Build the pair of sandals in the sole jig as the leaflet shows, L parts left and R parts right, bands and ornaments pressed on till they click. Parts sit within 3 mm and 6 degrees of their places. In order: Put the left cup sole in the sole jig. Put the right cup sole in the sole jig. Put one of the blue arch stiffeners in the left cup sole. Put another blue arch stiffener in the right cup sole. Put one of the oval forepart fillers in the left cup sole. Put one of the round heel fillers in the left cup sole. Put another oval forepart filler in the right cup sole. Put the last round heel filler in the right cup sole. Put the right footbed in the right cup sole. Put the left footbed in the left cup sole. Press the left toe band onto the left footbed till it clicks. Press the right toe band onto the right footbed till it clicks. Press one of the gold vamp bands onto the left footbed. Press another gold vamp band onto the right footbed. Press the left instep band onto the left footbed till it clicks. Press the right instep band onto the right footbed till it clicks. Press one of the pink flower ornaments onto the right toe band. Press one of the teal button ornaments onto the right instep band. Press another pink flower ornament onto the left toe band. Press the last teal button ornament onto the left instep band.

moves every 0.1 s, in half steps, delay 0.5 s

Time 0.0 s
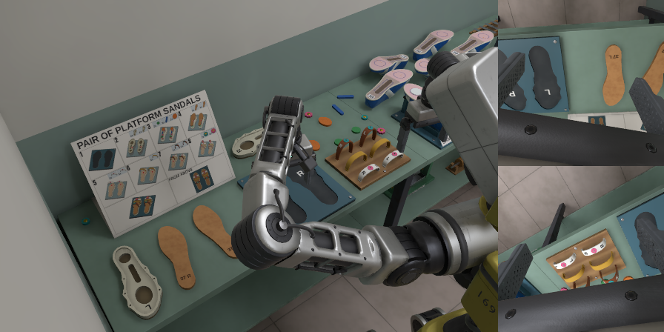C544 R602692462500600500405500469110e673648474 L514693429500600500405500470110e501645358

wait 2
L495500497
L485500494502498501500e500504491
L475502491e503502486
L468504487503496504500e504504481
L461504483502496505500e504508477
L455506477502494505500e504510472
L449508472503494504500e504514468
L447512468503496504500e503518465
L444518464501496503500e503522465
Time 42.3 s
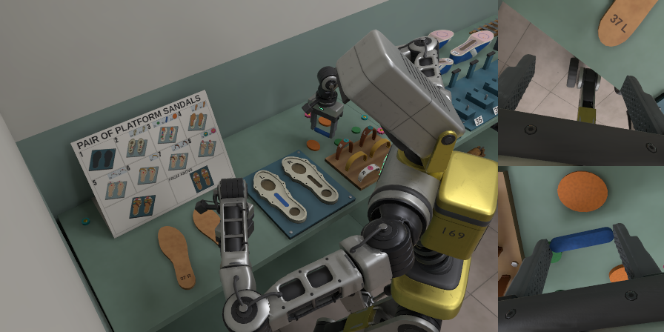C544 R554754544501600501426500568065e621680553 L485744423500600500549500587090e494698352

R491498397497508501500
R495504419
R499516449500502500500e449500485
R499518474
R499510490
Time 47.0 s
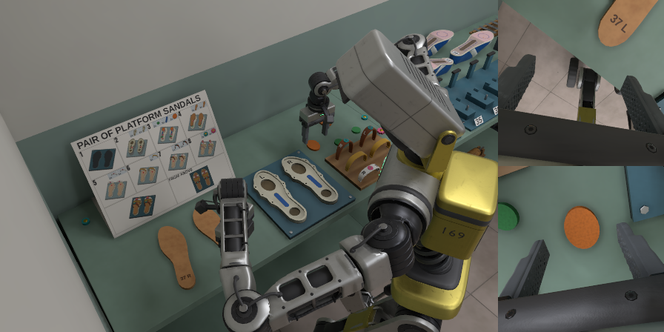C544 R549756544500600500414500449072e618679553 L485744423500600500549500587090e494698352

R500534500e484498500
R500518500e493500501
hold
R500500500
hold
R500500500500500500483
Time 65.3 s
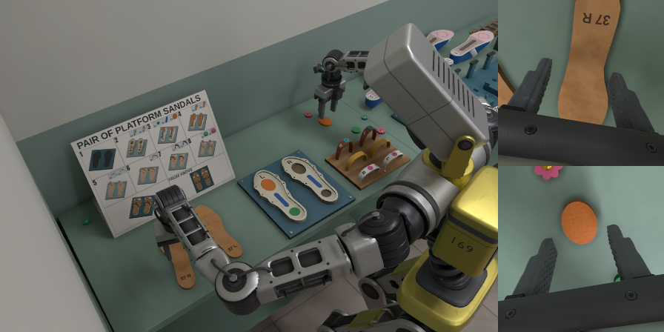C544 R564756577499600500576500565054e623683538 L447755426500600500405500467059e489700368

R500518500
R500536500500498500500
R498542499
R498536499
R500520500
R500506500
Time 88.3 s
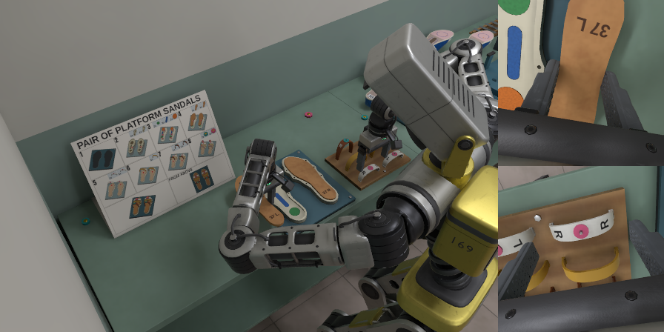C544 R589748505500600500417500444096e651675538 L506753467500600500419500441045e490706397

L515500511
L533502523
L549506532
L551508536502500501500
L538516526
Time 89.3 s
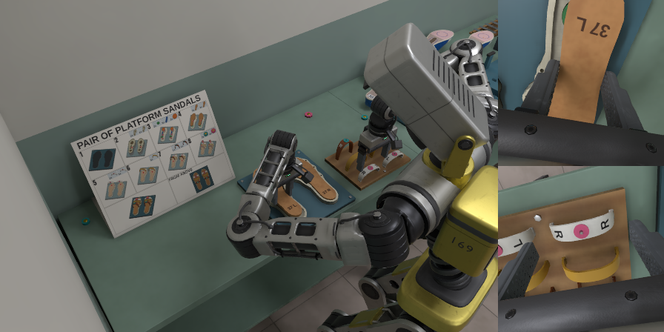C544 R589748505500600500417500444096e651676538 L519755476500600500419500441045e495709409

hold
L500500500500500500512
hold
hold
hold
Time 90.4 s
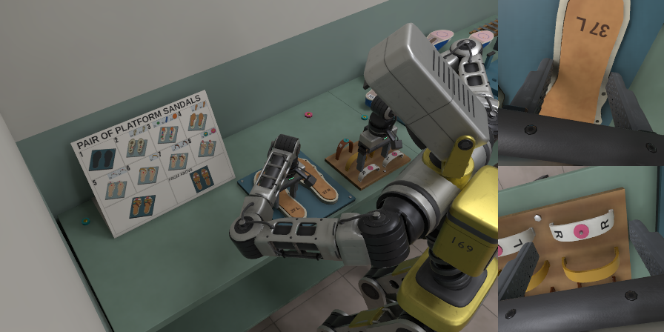C544 R589748505500600500417500444096e651676538 L519758476500600500419500441057e495711409

R569500545 L427478406
R555500538 L424478402
R538500526 L426478403
R518500513 L429480410
L438482419
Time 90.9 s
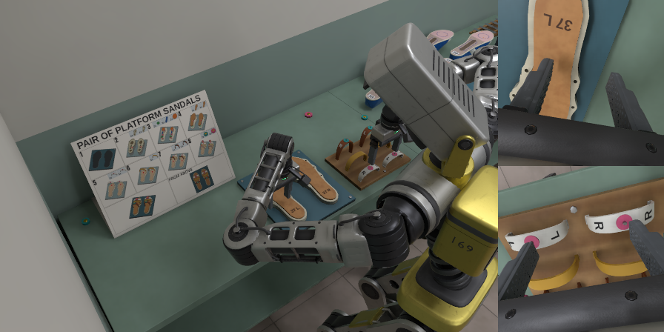C544 R603748514500600500417500444096e673680531 L511751465500600500419500441057e490706396

L452486439
L468490459
L484496480
hold
hold
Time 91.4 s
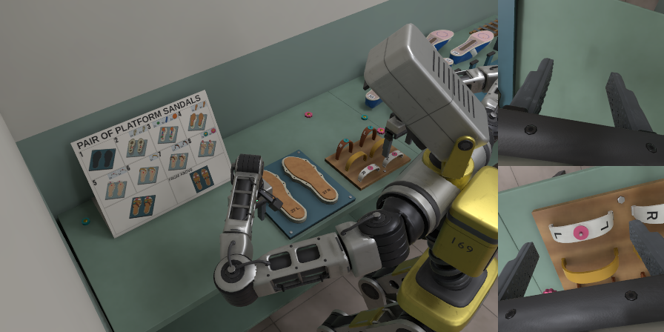C544 R612748520500600500417500444096e684683523 L491745440500600500419500441057e489699369

hold
R499516502 L500500500
R498532503
R498544503
R499548502
R500542500
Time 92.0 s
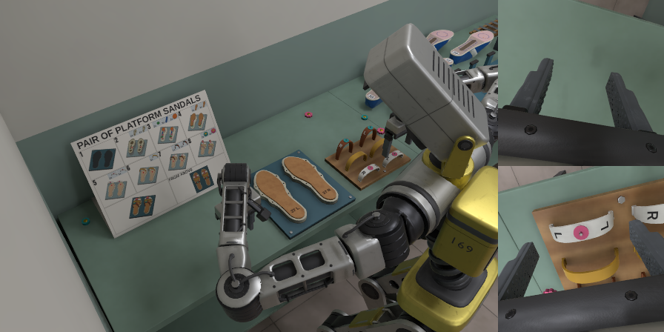C544 R612748520500600500417500444096e683683523 L487744435500600500419500441057e490697363

R500530500
R500514500
hold
R500500500
hold
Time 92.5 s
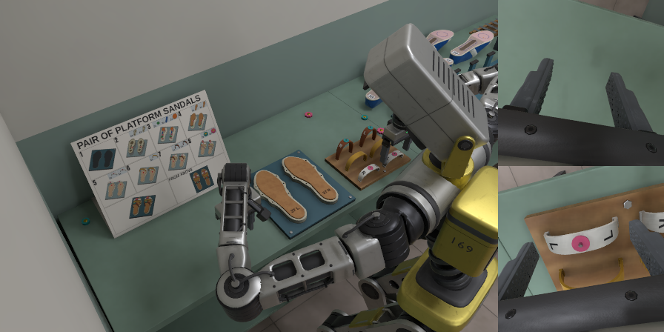C544 R612758521500600500417500444096e681684525 L487743435500600500419500441057e490697363

R502500501500500500460
R502500501500500500460
R500500500500500500460
R500500500500500500490
R500496500500500500490
R500478500500500500490
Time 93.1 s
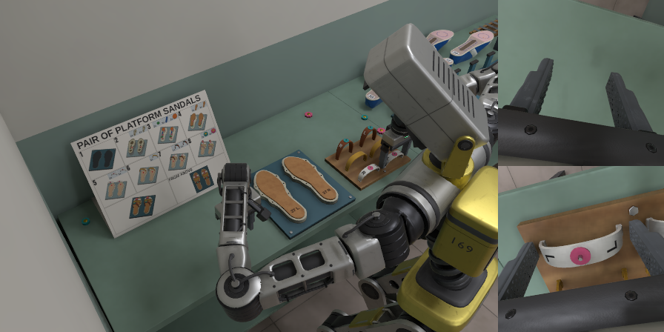C544 R612761521500600500417500444094e680684526 L487744435500600500419500441057e490697363

R497456498
R481436496
R461428492
R429438483e427462544
R403454477
R387470476
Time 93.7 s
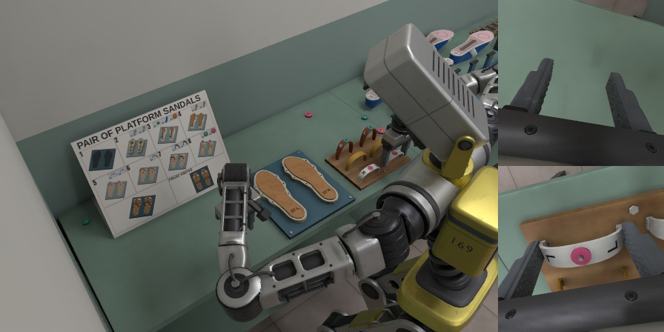C544 R612758521500600500417500444082e682684525 L487744435500600500419500441057e490697363

R382486473
R380496472
R380500472
R380504472e371488497
R379506474
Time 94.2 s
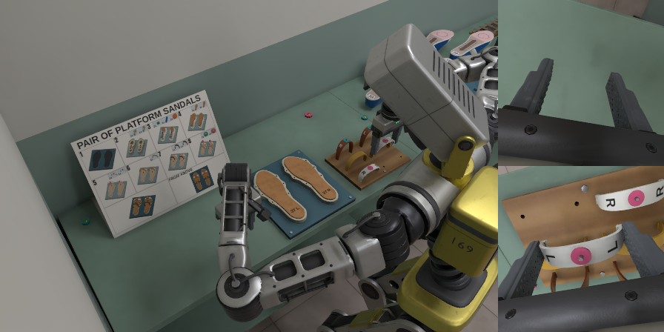C544 R594742517500600500417501444082e659675536 L487744435500600500419500441057e490697363

R379506474
R381508475
R381508475
R381508475
R380508476
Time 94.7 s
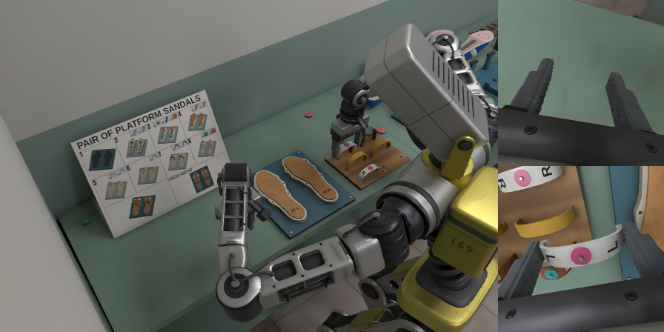C544 R562741510501600500417501444082e623670537 L487743435500600500419500441057e490697363

R383512476
R394522480
R409532483
R439536491
R469536499
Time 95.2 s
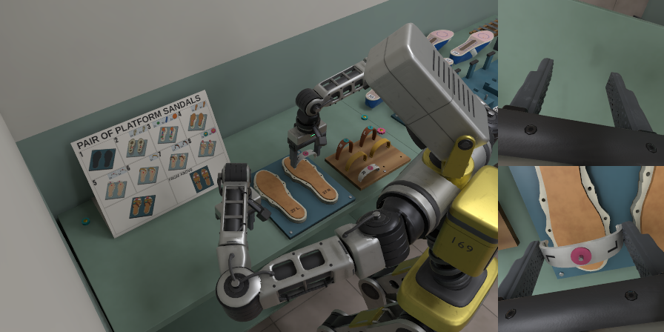C544 R530743502501600500417500444082e593675525 L487744435500600500419500441057e490697363

R489524503
hold
hold
hold
hold
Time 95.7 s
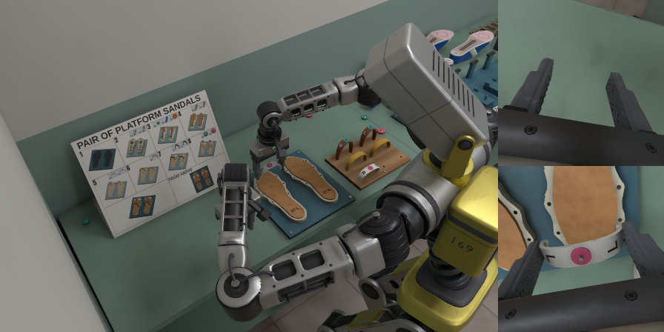C544 R507750497501600500417500444082e577683509 L487744435500600500419500441057e490697363

hold
hold
R501500503
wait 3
R501514498
R499526497
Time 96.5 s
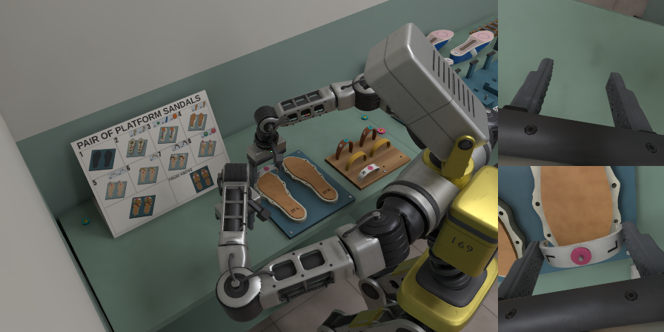C544 R506752497500600500417500444082e577684509 L487744435500600500419500441057e490697363

R498530499
R499526502
R502528501
R502532501
R502532501
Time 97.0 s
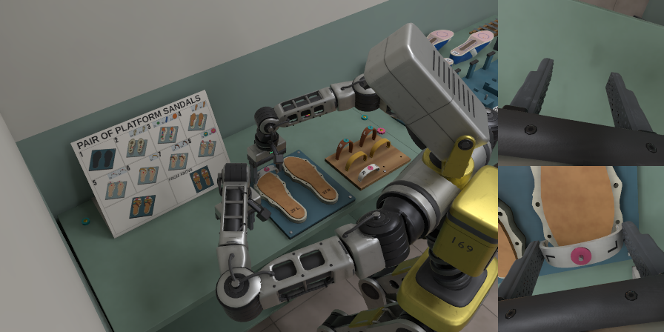C544 R507755497500600500417500444082e576685509 L487744435500600500419500441057e490697363

hold
R502518501
R502506501
R502504501
hold
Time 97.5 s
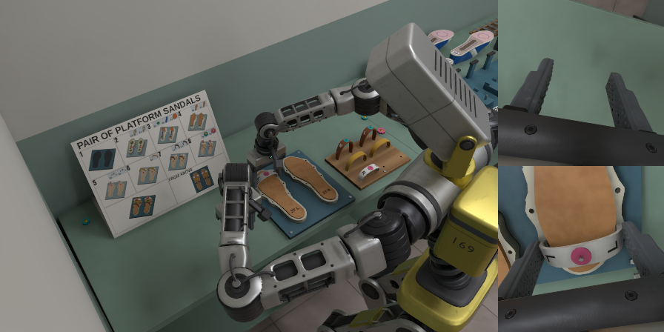C544 R506757497499600500417500444082e576687508 L487743435500600500419500441057e490697363

hold
hold
R500500500500500500500
hold
hold
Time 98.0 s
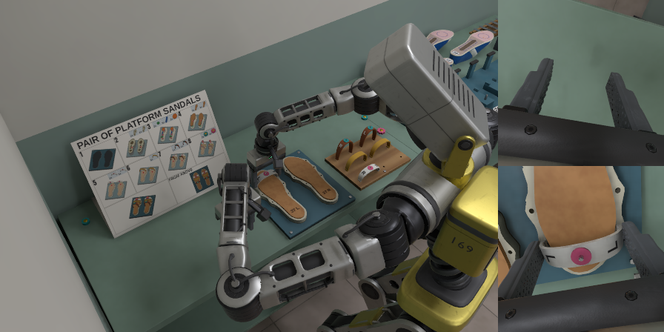C544 R506757497500600500417500444082e576687508 L487743435500600500419500441057e490697363

hold
R500500500500500500513
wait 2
R500486500
R502468501
R514448503
R530434503
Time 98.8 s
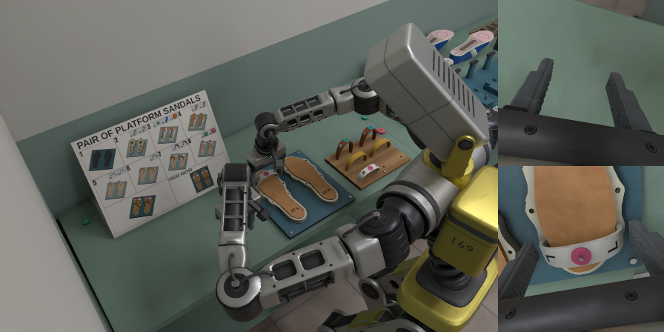C544 R506757497500600500417500444095e576687508 L487743435500600500419500441057e490697363

R562446507
R597472511
R617492513
R622500511
R622504511
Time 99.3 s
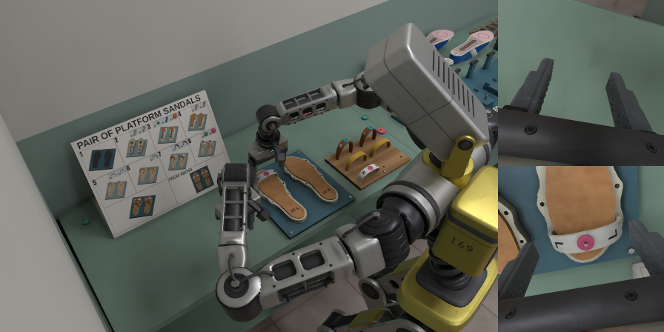C544 R509747498499600500417500444095e579680513 L487744435500600500419500441057e490697363

R622506511
R622506511
R624506512499500497500e606490532
R624506512
R621504513
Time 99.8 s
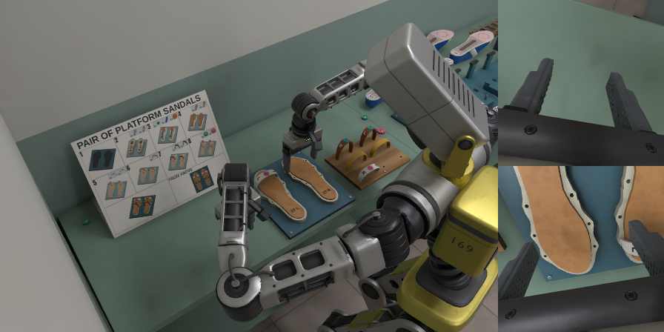C544 R539743500499600501417499444095e603674531 L487744435500600500419500441057e490697363

R613508511
R601512508
R576518508
R547520506
R524516502
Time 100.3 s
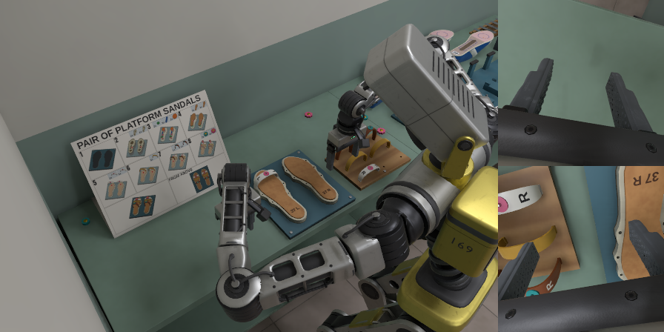C544 R572744503499600500417499444095e633673539 L487743435500600500419500441057e490697363

hold
hold
hold
R499516502
R498532503
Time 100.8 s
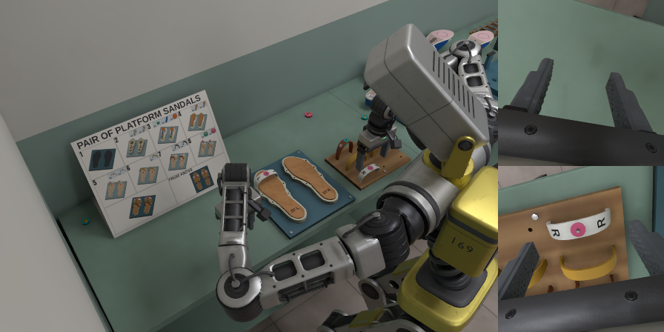C544 R589748505500600500417500444095e651677538 L487743435500600500419500441057e490697363

R499544502
R500548500
R500542500e487512502
R500530500
R500514500500500500500
hold
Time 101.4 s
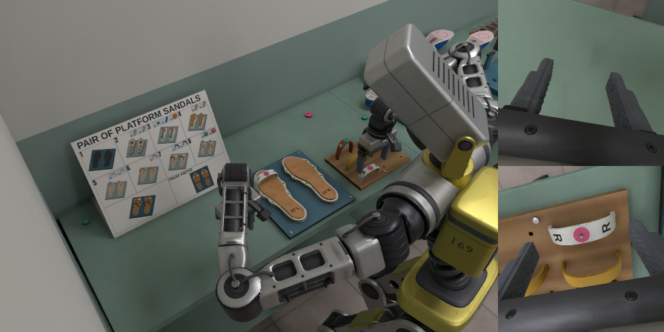C544 R589753505500600500417500444095e650679538 L487743435500600500419500441057e490697363

hold
R499500502500500500460
R499500502500500500460
R500500500500500500460
R500500500500500500490
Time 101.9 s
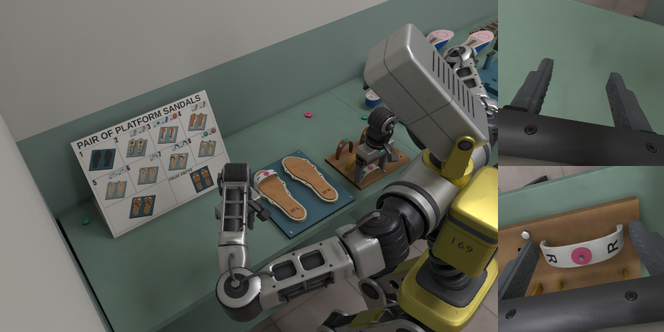C544 R589761505500600500417500444095e648681539 L487743435500600500419500441057e490697363

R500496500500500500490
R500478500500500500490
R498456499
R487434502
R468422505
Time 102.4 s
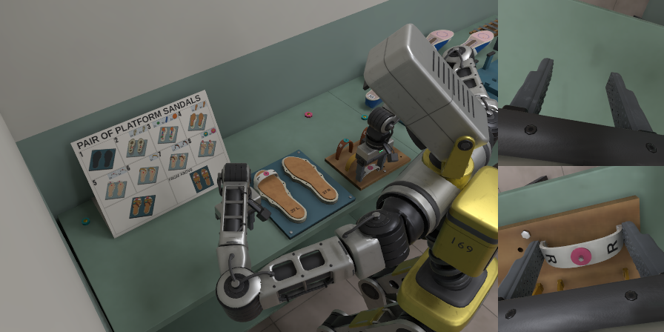C544 R589761505500600500417500444082e648681539 L487744435500600500419500441057e490697363

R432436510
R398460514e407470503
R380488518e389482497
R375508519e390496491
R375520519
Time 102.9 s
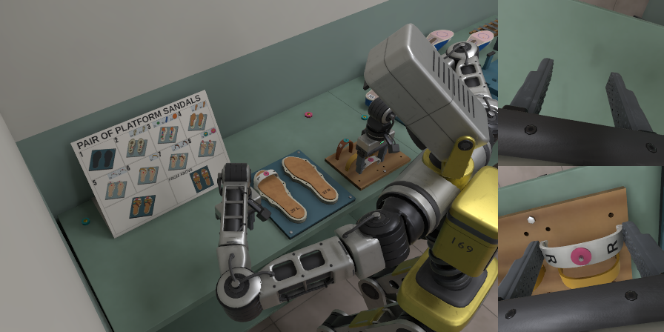C544 R586748506500600500417500444083e648676539 L487743435500600500419500441057e490697363

R377522518
R386526519
R399528517
R429530513502502501500
R457528508
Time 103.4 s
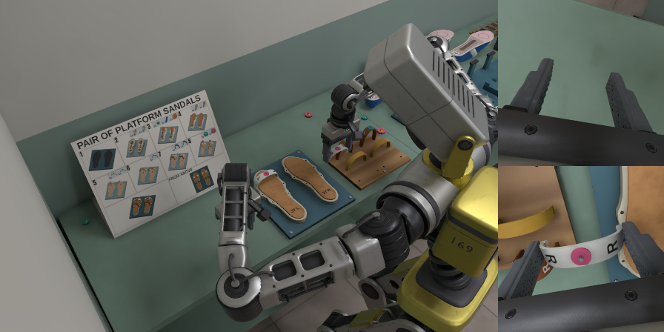C544 R555745510501600499417500444082e620673537 L487743435500600500419500441057e490697363

R481520505
hold
hold
R502500501
R502502501
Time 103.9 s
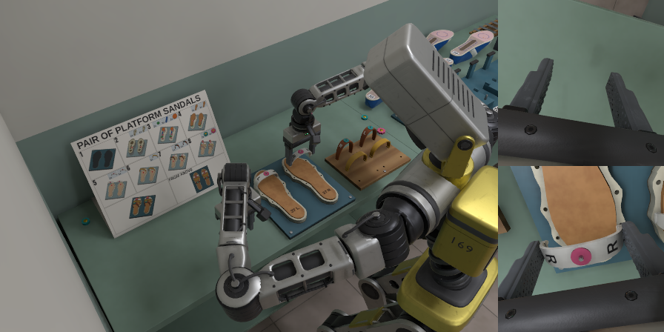C544 R532751514501600500417501444082e600679530 L487744435500600500419500441057e490697363

R499512502
R499524502
R500528500
R500528500
R500528500
R500530500
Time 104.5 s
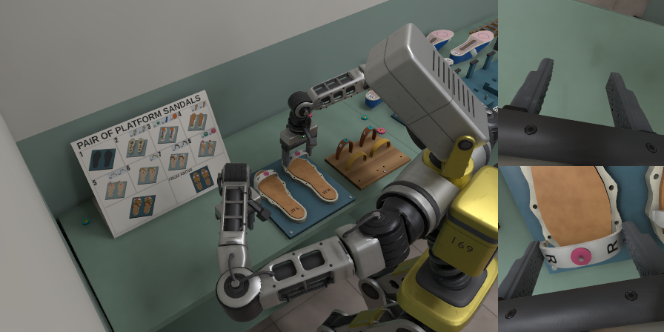C544 R532753514500600500417500444082e600680530 L487743435500600500419500441057e490697363

R500532500500498500500
R500530500
R500518500
R500508500
R500506500
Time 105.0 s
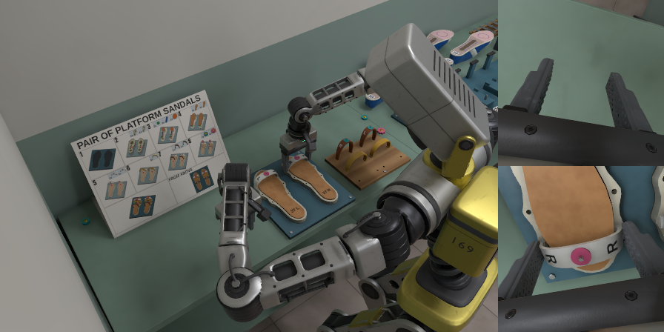C544 R532757514500600500417500444082e599683529 L487743435500600500419500441057e490697363

hold
hold
hold
R500500500500500500500
hold
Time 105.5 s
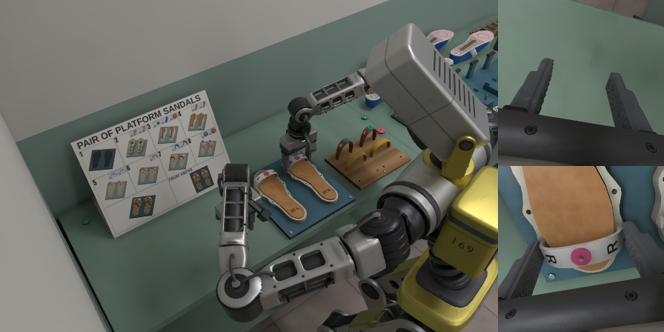C544 R532757514500600501417500444082e599683530 L487744435500600500419500441057e490697363

hold
hold
R500500500500500500513
hold
hold
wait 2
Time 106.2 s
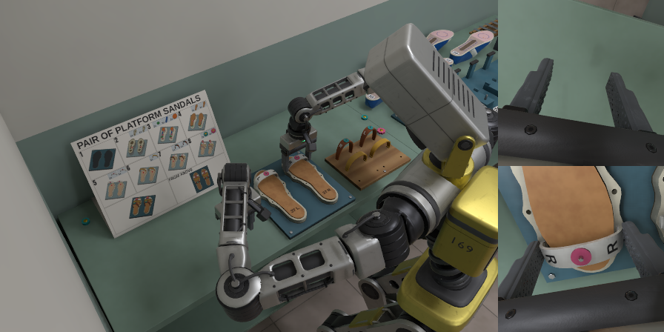C544 R532757514500600501417500444082e599683530 L487743435500600500419500441057e490697363

R500486500
R502470501
R512452502
R530440503
R560444504
R587458505498500499500
